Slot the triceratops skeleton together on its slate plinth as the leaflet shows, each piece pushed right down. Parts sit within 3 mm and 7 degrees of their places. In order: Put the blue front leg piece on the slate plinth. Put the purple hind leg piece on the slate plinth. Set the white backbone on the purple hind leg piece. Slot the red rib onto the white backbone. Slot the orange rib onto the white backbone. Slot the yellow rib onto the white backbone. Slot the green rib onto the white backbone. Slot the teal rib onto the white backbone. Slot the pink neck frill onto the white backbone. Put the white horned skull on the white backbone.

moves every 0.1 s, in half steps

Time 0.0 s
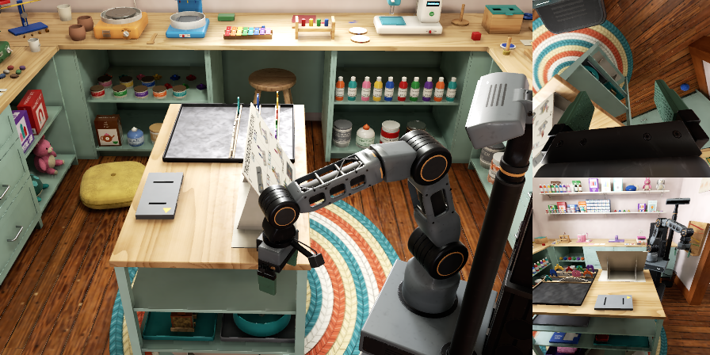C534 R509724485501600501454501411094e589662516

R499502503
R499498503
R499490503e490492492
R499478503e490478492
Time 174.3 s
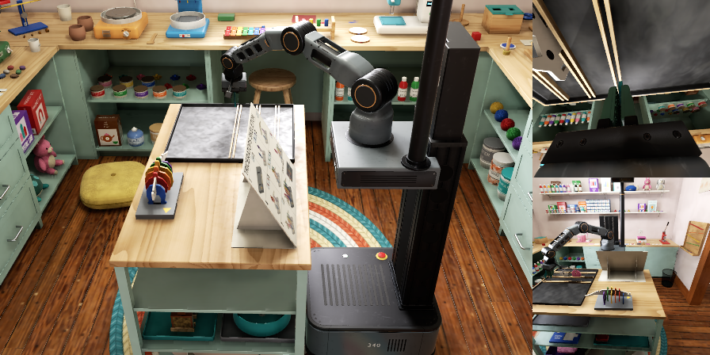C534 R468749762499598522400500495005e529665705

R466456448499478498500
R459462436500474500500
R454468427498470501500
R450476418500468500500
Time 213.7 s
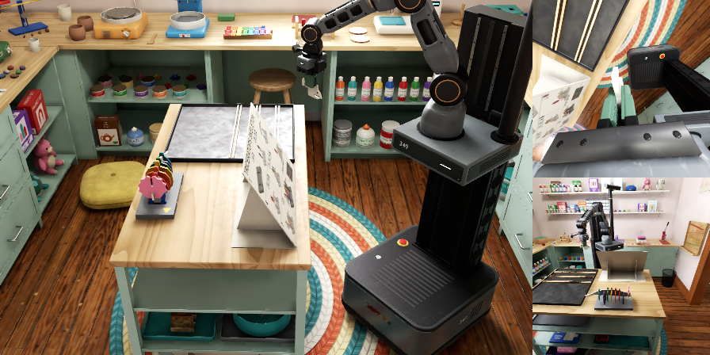C534 R542710708500600501573499568006e610623682

R498502501 B470498546
B475499537
B482499527
R497502502 B489499516
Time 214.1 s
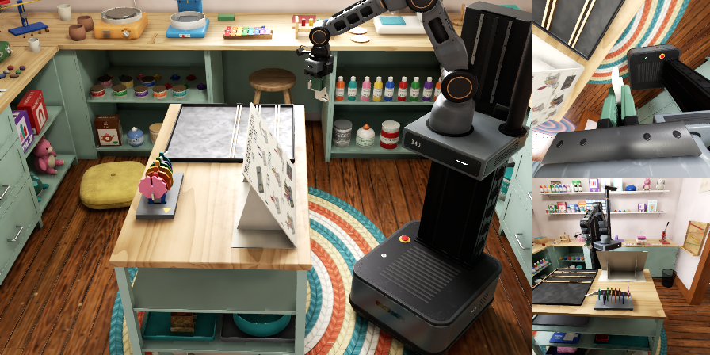C534 R547710703500600501566499575006e618623683

B497499509
B505499509
B514499518
B523500532
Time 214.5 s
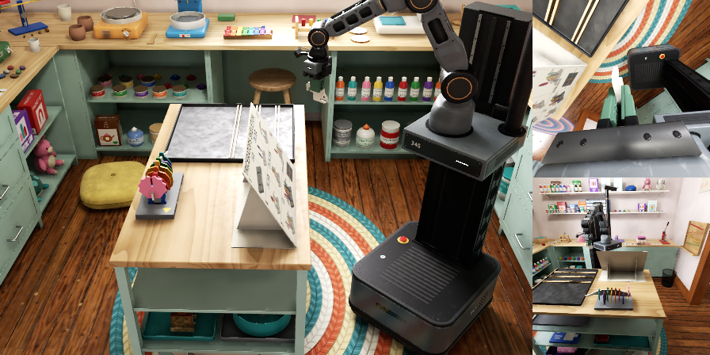C534 R544710698500600500564500577006e617623681

R497504495 B531501545
B538501555
B544502561
R496502498 B550503570
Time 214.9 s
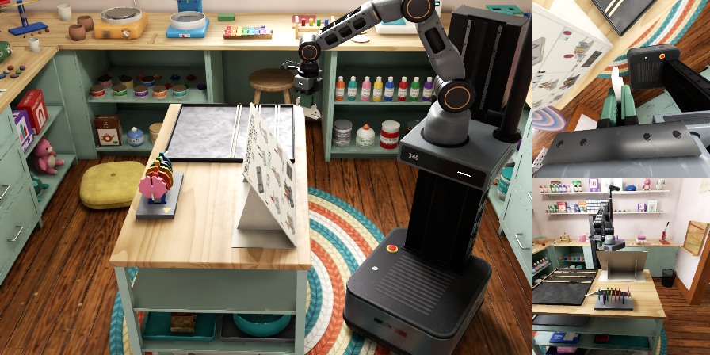C534 R535709670500600501554499584006e608623664

R489506515 B556504581
B558505580
B562505582
B564506585
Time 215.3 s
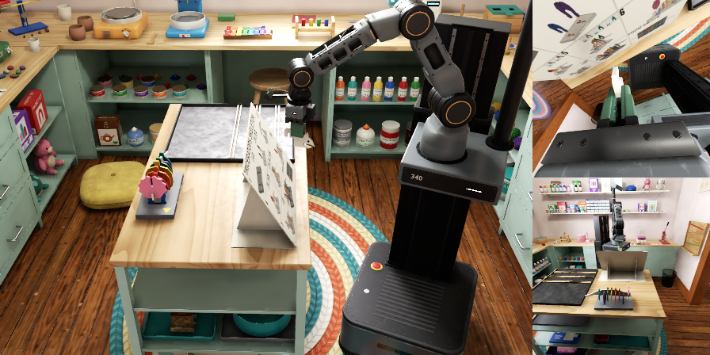C534 R525710614500600501530499595006e597624632

R494504502500498500500 B565506584
B563506581
B561506577
B557505572
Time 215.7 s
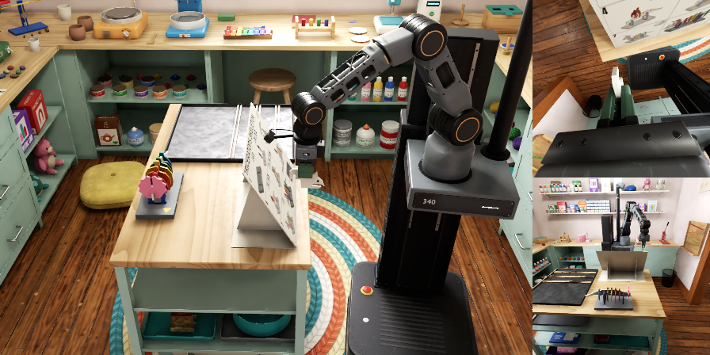C534 R530710561500600501505499600006e595624595

B553504565
B549504559
B543503553
B536503542
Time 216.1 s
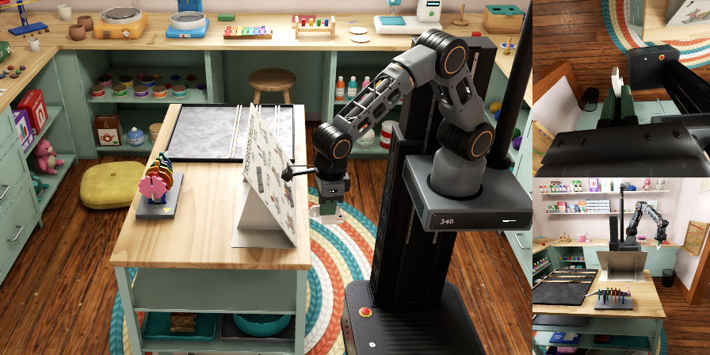C534 R541710524499600501488499599006e600624567

B527502531
R496502501 B519502522
R497500502500502500500 B510501510
R500498510
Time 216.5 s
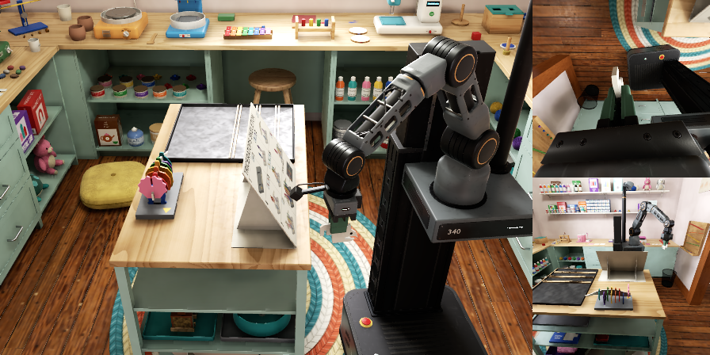C534 R544711510500600501483499599006e604623557

hold
R510492515
hold
hold
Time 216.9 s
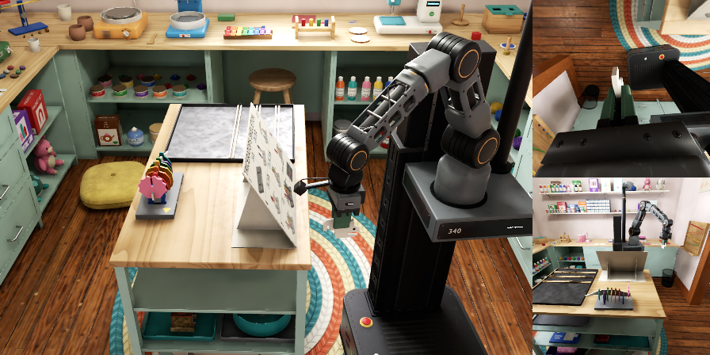C534 R547709513499600500483500599006e606622558

hold
hold
hold
hold
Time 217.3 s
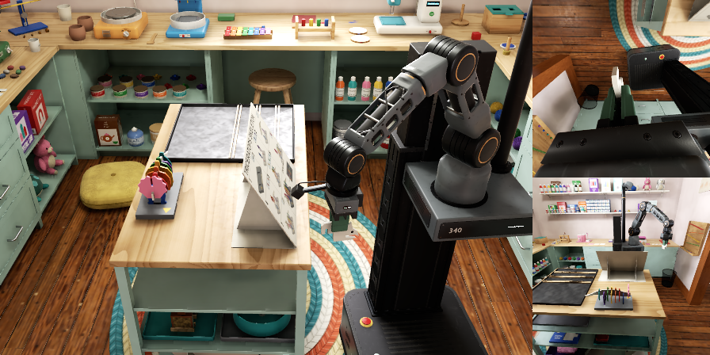C534 R545711511500600501483499599006e604624556

hold
R502498506 B501500499
B504500495
B509500488
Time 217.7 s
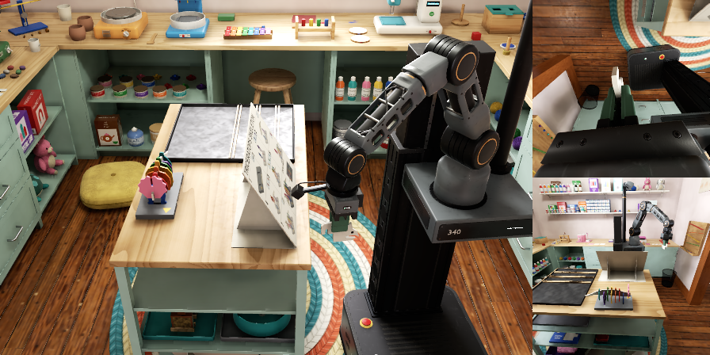C534 R545710511499600501483499599006e605622557

R499502503 B514500480
B519499472
B524499465
R484510491 B529499459
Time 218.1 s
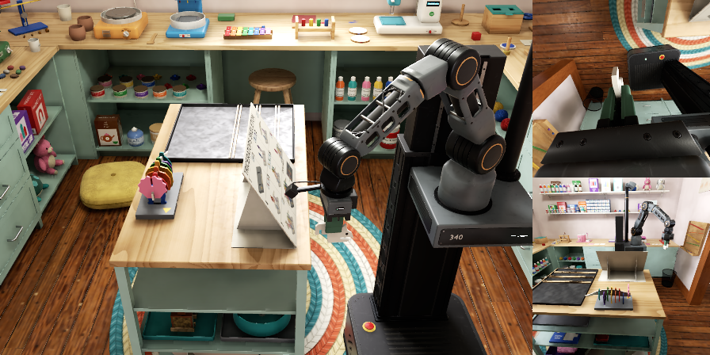C534 R541710509499600501490499600006e602624550

B533498452
R498500504 B537497446
B542497442
B546496439
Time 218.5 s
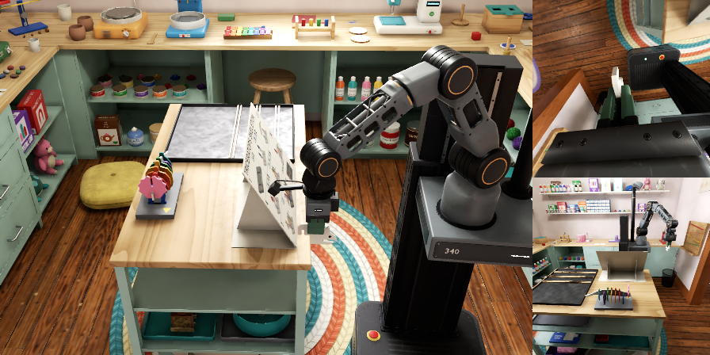C534 R530710508499600501505499600006e597624539

B550496434
B554495431
B558495428
B559495426
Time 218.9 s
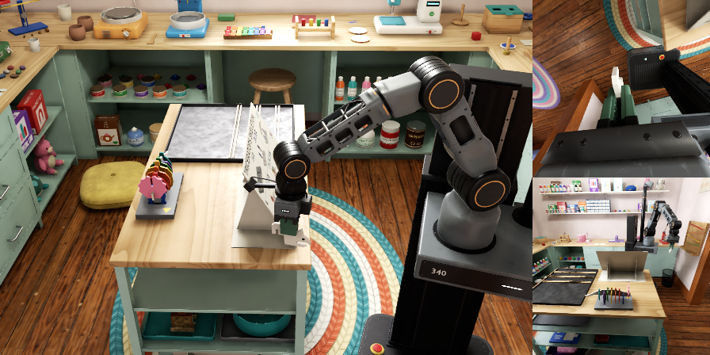C534 R514710508500600501526499597006e586624526

R495502503 B561494425
B563494422
B565494422
B568494420
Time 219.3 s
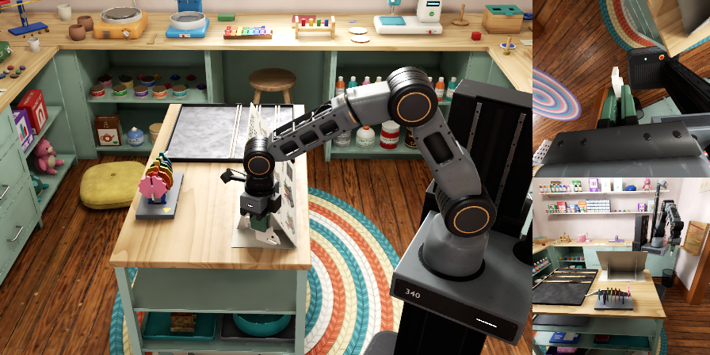C534 R497710513500600501549499587006e571624512

B570493416
B568494417
B568494419
B570494417
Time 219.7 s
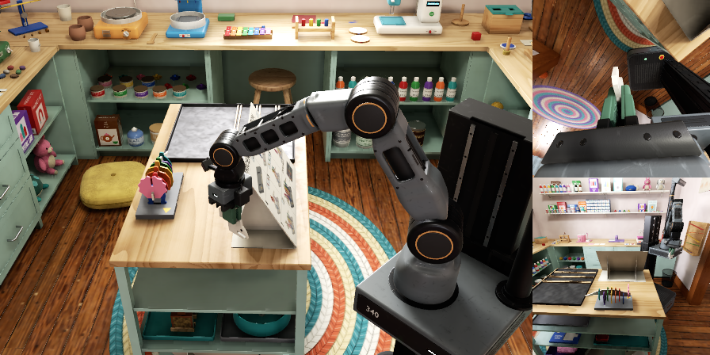C534 R479710521500600501569499572006e551624501

B570493415
B569494416
B566494421
B566494422
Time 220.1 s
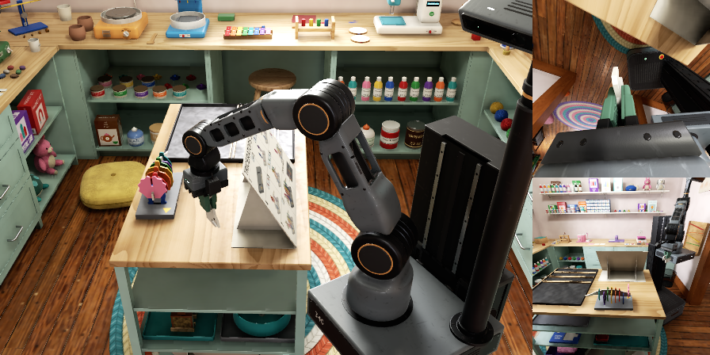C534 R466711534501600500584499555006e531622495

B565494422
B562495426
B559495429
B556495433
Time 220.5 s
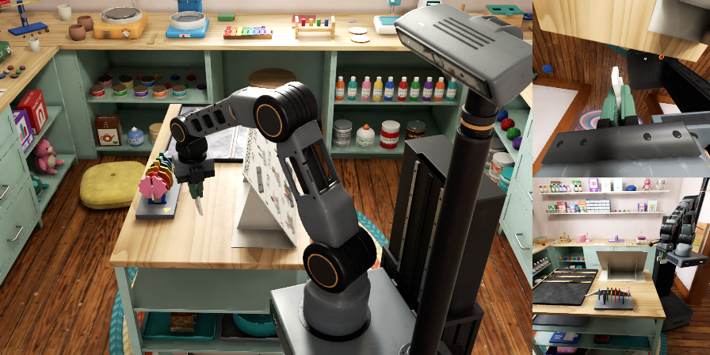C534 R457709546500600501595500531006e511622494

B554496436
B550496442
B546497447
R501504509 B543497453
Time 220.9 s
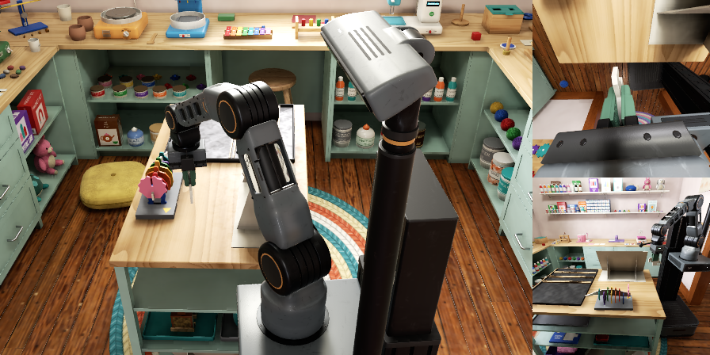C534 R451710561501600501599499513006e493624500

B538498460
B534498464
B529499471
R497500499 B525499476
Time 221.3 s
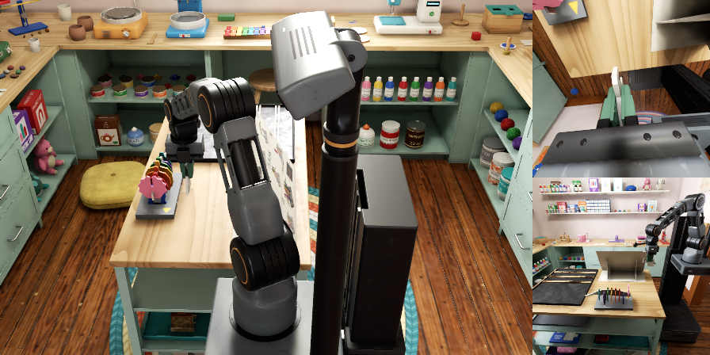C534 R449710569501600501600499502006e483624504

B520499482
R496502501 B515500487
B510500492
B505500495
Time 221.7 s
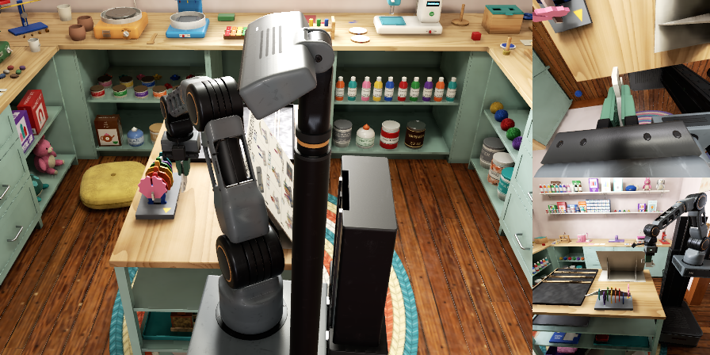C534 R446710572501600501600499497006e477623506

hold
hold
hold
hold
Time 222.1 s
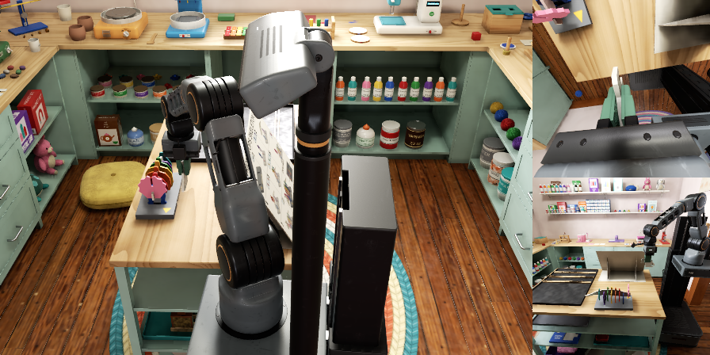C534 R446710573501600500600499497006e477624507

hold
hold
hold
hold
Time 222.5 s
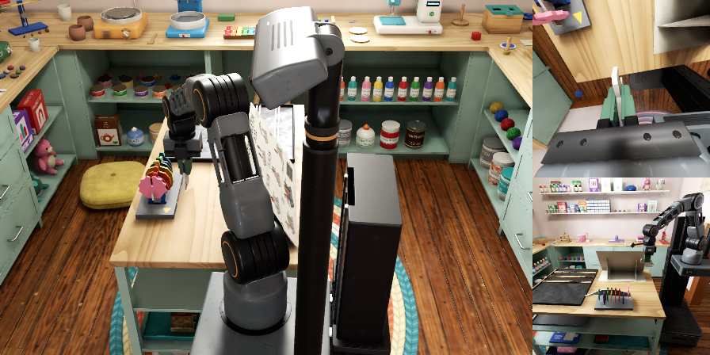C534 R446710573501600501600499496006e477623505

hold
R498504504
R494506509
R489508512
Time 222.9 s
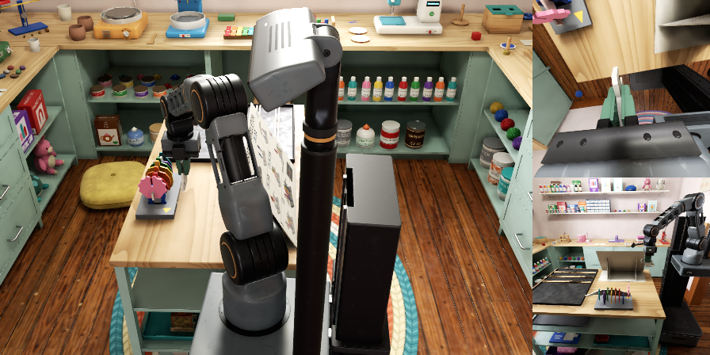C534 R446710573501600500600499496006e476623505

R478512518
R467514523500498500500
R457520532
R452524540500498500500
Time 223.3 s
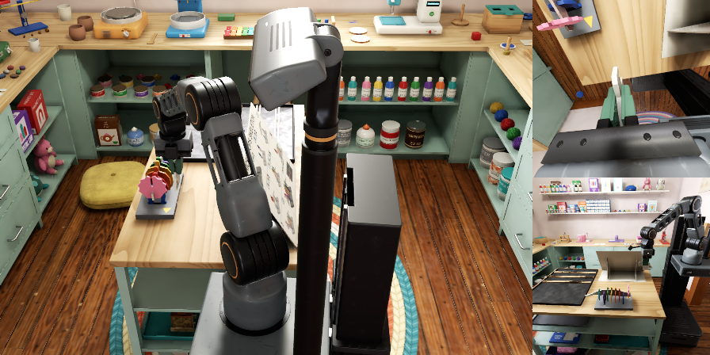C534 R440713577501600500600499497006e473627510

R442528547
R434530553500498500500
R434532555
R437534553500498500500
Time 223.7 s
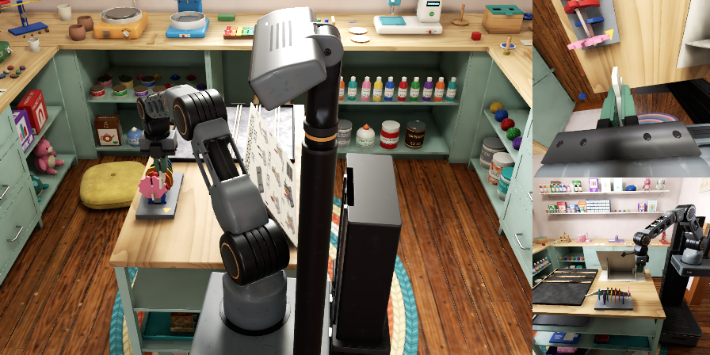C534 R426719589501600500600499499006e464639520

R444532546501498502500
R451530538501498502500
R461526532
R469522526500498500500
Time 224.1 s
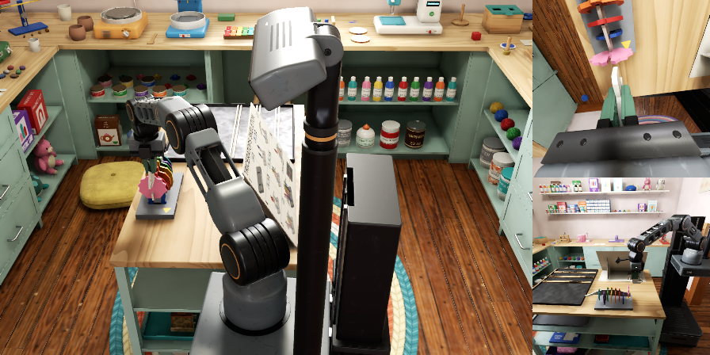C534 R417724596501600500600499500006e458652527

R480518516
R488514511
R495510506
hold
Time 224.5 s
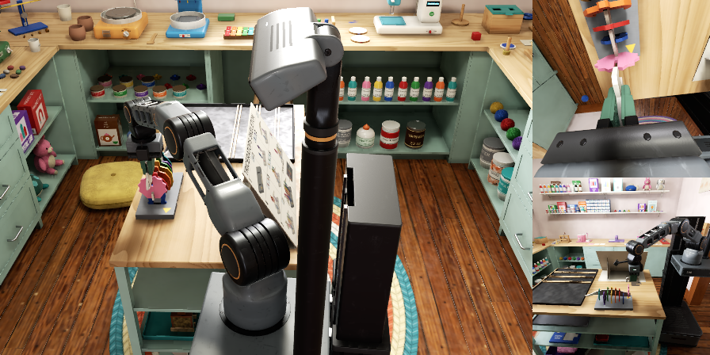C534 R415727598501600500600499501006e456656529

R498504504
R497504502
hold
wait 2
R495504503
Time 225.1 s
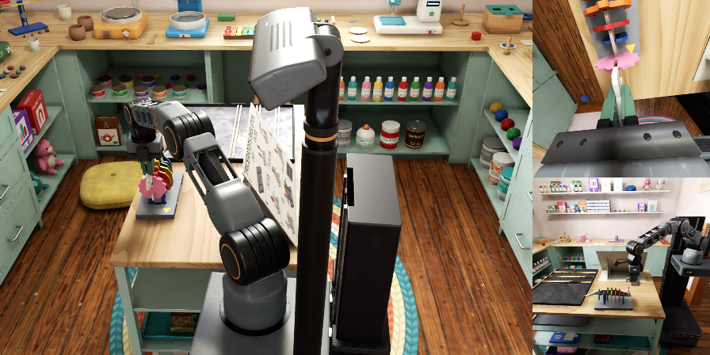C534 R415727598501600500600499501006e456656529

R495508503
R494512502
R496514501
R494514499
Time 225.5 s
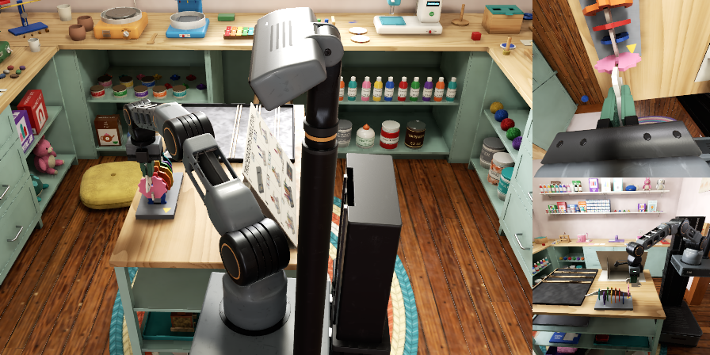C534 R414729598501600500600499501006e456657529

R493514500
R494512502
R495510503
hold
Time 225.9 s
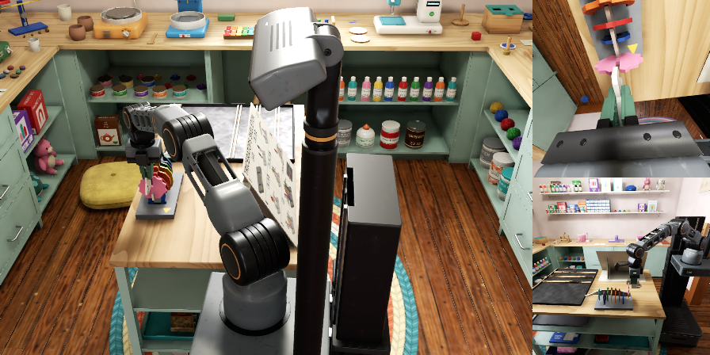C534 R414731597501600500600499501006e455658530

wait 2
R497504502
R497506502
R497510502500502500500
R497512502
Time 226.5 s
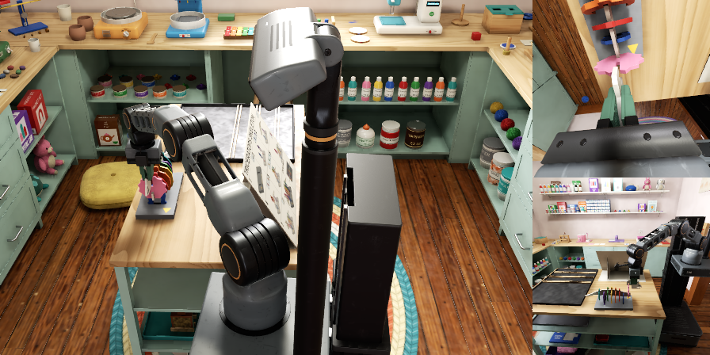C534 R414732597501600500600499500006e455658530

R497514502
R497518502
R498522504
R498524504
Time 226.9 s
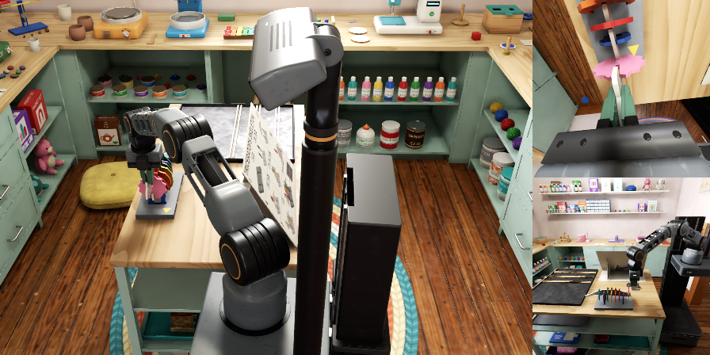C534 R414735597501600500600499500006e455659530

R497526502
R497528502
R497526502
R498526504
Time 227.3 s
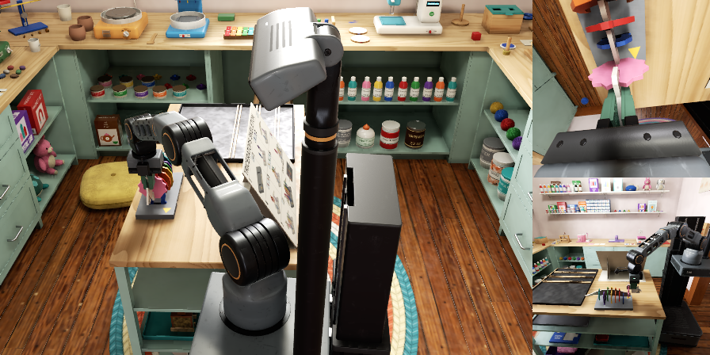C534 R414740597501600500600499500006e454661531

R498526504
R497528502
R497524502
R497520502
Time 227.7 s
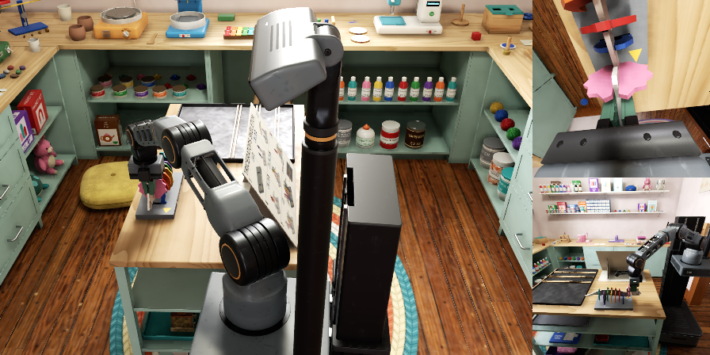C534 R414745597501600500600499500006e454664532

R496512505
R498508504
R497506502
hold
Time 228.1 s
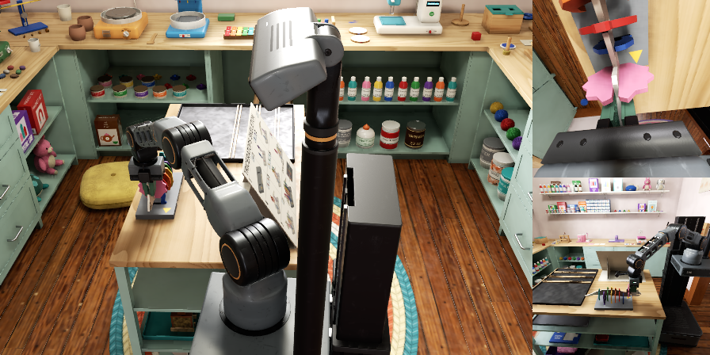C534 R414746597501600500600499500006e454664532

hold
hold
hold
R497504502502500499500
R497502502504500499500
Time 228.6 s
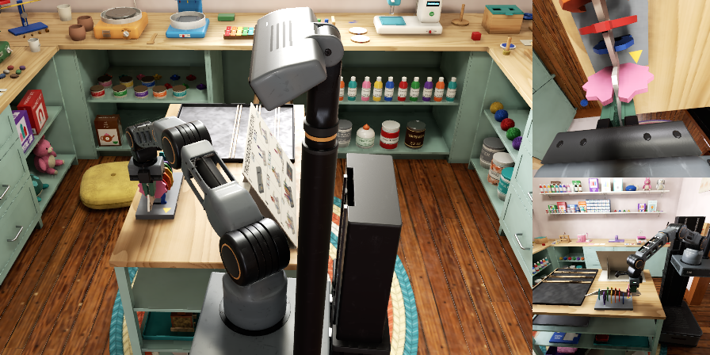C534 R414746597501600501600499500006e454664532

R497502502504498499500
R497502502504498499500
R497502502504500499500
R497502502504500499500
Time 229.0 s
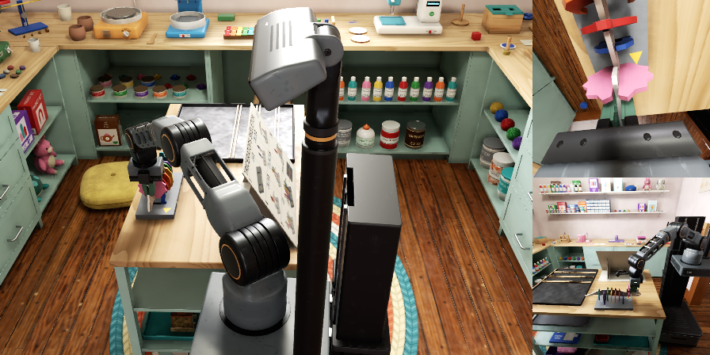C534 R414745597501600505600499500006e454662531

hold
hold
R497504502500500500510
R497504502500500500507
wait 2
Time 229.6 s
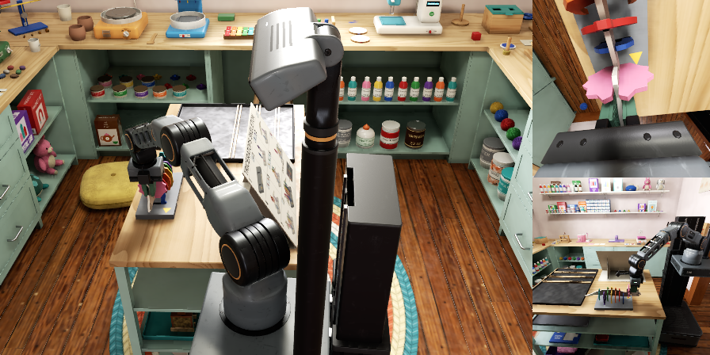C534 R414746597501600506600499500013e453662530

hold
hold
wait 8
R498498501
R498494501
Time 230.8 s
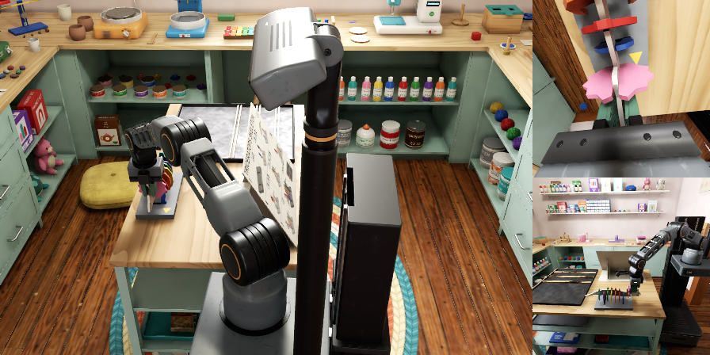C534 R414745597501600506600499500013e454661530

R497484502
R497478502
R497466502
R498458501
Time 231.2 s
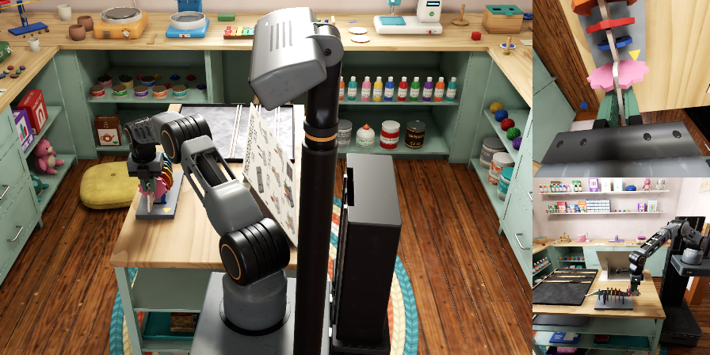C534 R414741597501600506600499500013e454658529

R498446501
R501442497500500500540
R506442491500500500540
R514446481499500498540
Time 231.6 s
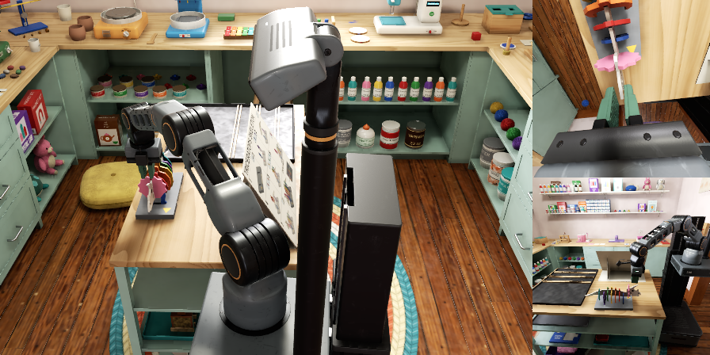C534 R415727596501600506600499500013e456651526

R520456472499500498540
R523466467500500500540
R525476466498500501540
R525484466498500501540
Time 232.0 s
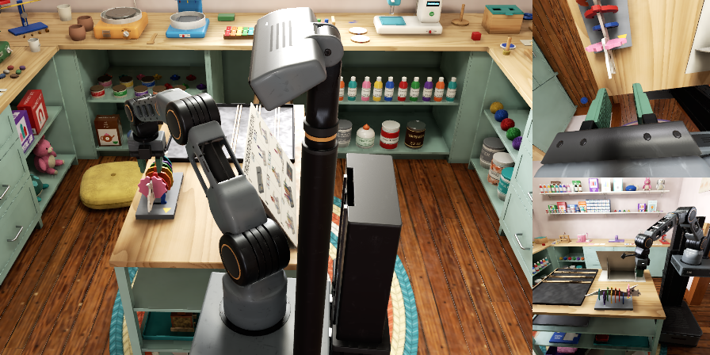C534 R420719588501600506600499500041e461640520

R523496467499500498540
R522504468499500498540
R516506477499500498536
R510506486
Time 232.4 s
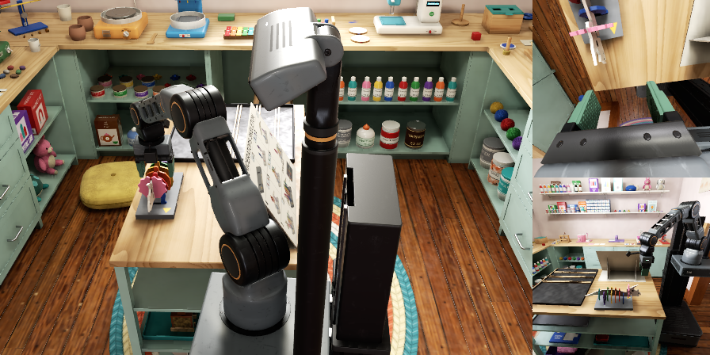C534 R425718582501600505600499500077e464634515

hold
R498504501500500500500
R497502502
hold
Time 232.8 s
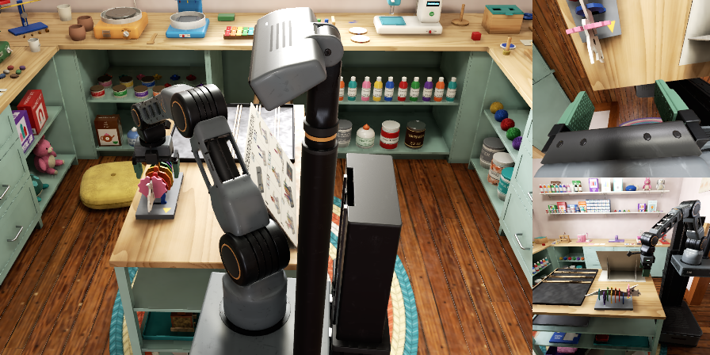C534 R426718581501600505600499500094e465633514

hold
hold
hold
hold
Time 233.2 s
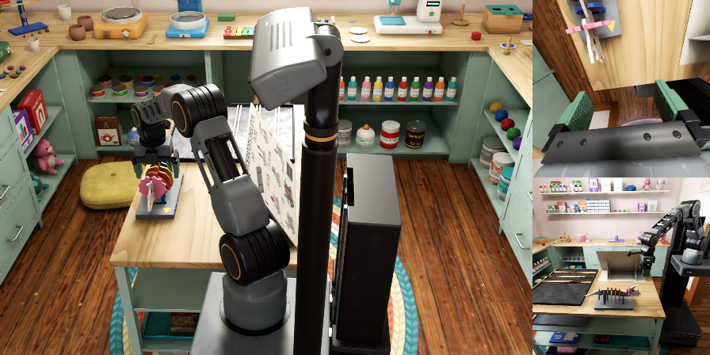C534 R426718581501600505600499500094e465633514

hold
hold
hold
hold
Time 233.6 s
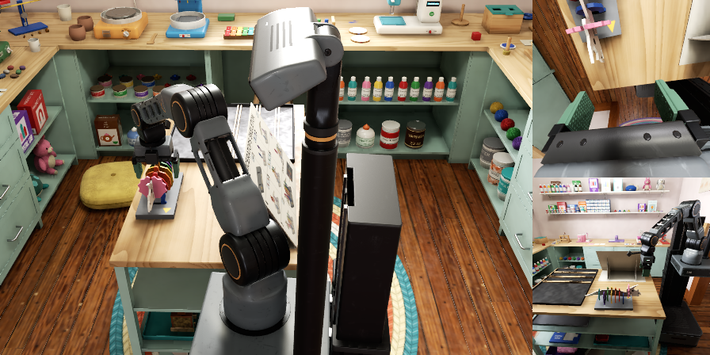C534 R426718581501600505600499500094e465633514

done
